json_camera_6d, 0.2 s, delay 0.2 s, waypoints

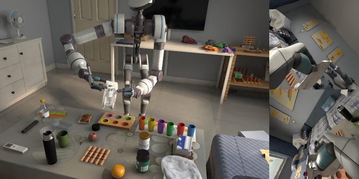R -210 -34 1540, 98 17 -14, -22 61 -77, 24, tips 21 27 153, 22 89 154, 9 54 93. L -125 15 1609, -86 0 -50, -50 -6 86, 0, tips 21 -49 154, 25 -66 156, 9 -56 79. Camera 967, 3 -91 -41
{"right": {"position": [-0.210, -0.034, 1.540], "rotation": [0.047, -0.776, -0.629, -0.215, 0.607, -0.765], "gripper": 0.024, "thumb": [0.021, 0.027, 0.153], "index": [0.022, 0.089, 0.154], "middle": [0.009, 0.054, 0.093]}, "left": {"position": [-0.125, 0.015, 1.609], "rotation": [0.030, -0.998, -0.047, -0.502, -0.056, 0.863], "gripper": 0.000, "thumb": [0.021, -0.049, 0.154], "index": [0.025, -0.066, 0.156], "middle": [0.009, -0.056, 0.079]}}

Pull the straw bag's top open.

{"right": {"position": [-0.240, -0.039, 1.545], "rotation": [0.048, -0.776, -0.629, -0.216, 0.607, -0.765], "gripper": 0.025, "thumb": [0.021, 0.027, 0.153], "index": [0.022, 0.089, 0.154], "middle": [0.009, 0.054, 0.093]}, "left": {"position": [-0.116, -0.011, 1.583], "rotation": [0.034, -0.998, -0.053, -0.501, -0.063, 0.863], "gripper": 0.000, "thumb": [0.025, -0.086, 0.137], "index": [0.032, -0.030, 0.138], "middle": [0.009, -0.055, 0.080]}}
